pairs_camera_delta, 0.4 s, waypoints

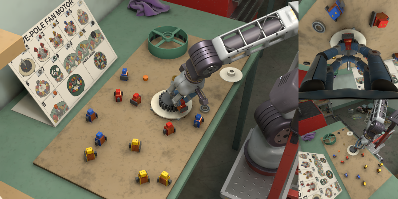R 101 -9 1319, -21 41 89, -85 37 -37, 9, tips 18 -12 146, 18 13 146, -18 6 144, -18 -6 144. Base. Camera 1005, -1 -72 -70

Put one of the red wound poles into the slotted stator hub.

position x=+0 y=+11 z=+10 rotation rx=+0.0 ry=+0.3 rz=-0.3 grip=-9 thumb thumb_x=+0 thumb_y=+11 thumb_z=-5 index index_x=+0 index_y=-15 index_z=-6 middle middle_x=+0 middle_y=-8 middle_z=-3 ring ring_x=+0 ring_y=+7 ring_z=-3 | base forward=+0 left=+0 turn_left=+0.0
